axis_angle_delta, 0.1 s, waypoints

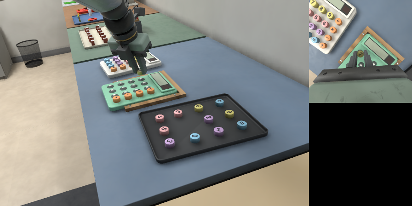R 473 661 54, 25 25 -93, 71 -70 1, 19. Camera 312 -73 369, 22 83 -51, 95 -31 -10

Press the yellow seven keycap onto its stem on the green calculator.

position: 0.0 0.0 0.0; rotation: 0.94 -0.26 -0.21 0.1; gripper: 0.0
